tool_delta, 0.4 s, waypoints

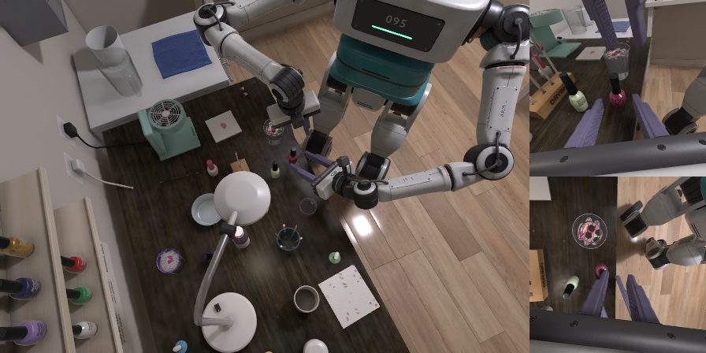R 71 854 515, 16 98 10, 95 -19 26, 34. L 81 952 469, -59 50 63, 73 0 68, 54. Base. Camera 994, -4 91 40, 100 4 0

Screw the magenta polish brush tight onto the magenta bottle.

R485474528522497466500 L500500500 B500500500
